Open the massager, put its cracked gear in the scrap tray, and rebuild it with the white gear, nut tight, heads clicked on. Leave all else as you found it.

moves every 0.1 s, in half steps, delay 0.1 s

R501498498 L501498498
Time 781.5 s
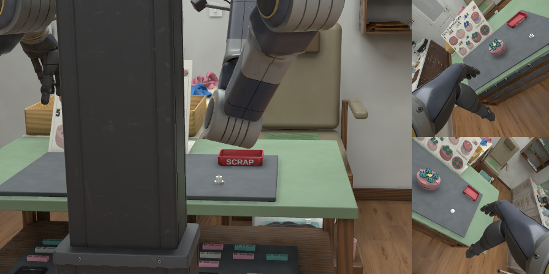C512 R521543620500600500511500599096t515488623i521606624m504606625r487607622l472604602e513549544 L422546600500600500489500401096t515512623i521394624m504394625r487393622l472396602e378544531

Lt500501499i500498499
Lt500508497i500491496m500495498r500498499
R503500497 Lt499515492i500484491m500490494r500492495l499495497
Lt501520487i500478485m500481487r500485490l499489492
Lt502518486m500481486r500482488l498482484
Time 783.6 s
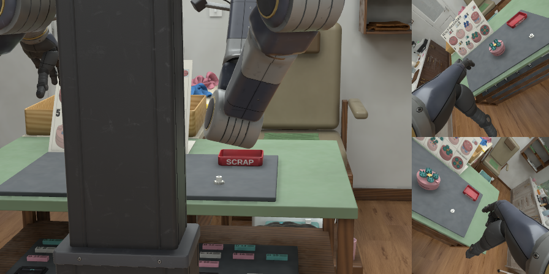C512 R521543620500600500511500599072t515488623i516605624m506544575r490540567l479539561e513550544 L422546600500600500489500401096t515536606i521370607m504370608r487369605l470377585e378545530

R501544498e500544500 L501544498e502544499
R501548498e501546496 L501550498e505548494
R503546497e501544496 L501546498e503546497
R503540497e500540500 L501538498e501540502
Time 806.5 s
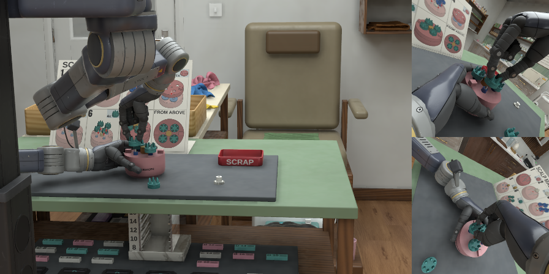C512 R454584673499600501421499562005t514532624i521560626m507544564r490541557l479540552e422554614 L460601676594526478473519406096t514510623i521389621m504395626r488397623l472399604e356588603

Rt506521492m500501499r499501499l500501499
hold
R502494499500504500500
R506472498502516499500e490482503
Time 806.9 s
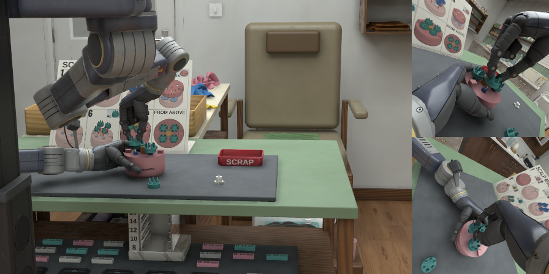C512 R454584673499600500422499562005t516532624i521560626m507545562r490542556l478542551e422553614 L460601676594526478473519406096t514511623i521390621m504395626r488397623l472399604e356588603

R518454499502528501500e487474506
R546460499503532503500e508478519
R573482499502532501500t506522492r500501500e526488526
R584512500501532502500e532502522 Lt500485503
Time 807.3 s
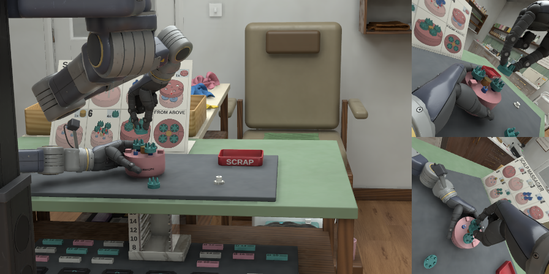C512 R462576673499600502436497577005t516532624i521560626m507545562r490542556l478542551e421549616 L460601676594526478473519406096t514510623i521389621m504395626r488397623l472399604e356588603

R584536500501532502500e532512516
R577550498502532501500e529520508
R568558498502532501500e523522501
R562566498502534501500e518524497
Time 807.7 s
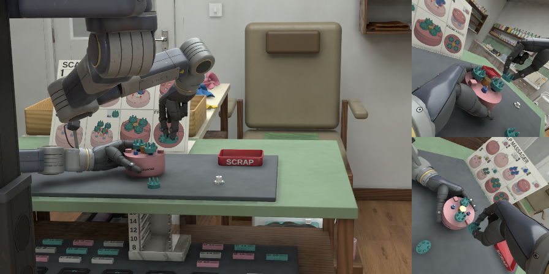C512 R479585674498600504456496590006t518532624i521560626m507545562r490543556l478542551e428551619 L460601676594526478473519406096t515510623i521389621m504395626r488397623l472399604e356588603

R554568499502534501500e512526492
R539564499504532501500e500524485
R523556499504528501500e490518482
R508540498502518499500t505522491i499477489
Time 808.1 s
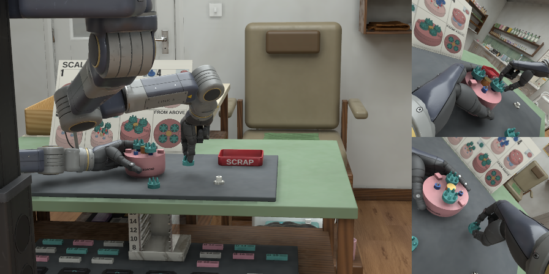C512 R490599674497600506480493598006t518532624i521560626m507545562r490543556l478542551e430556618 L460601676594526478473519406096t515510623i521389621m504395626r488397623l472399604e356588603

R501524498
R499514498
R500508500t502516495i503485495
Rt498504499i501495499
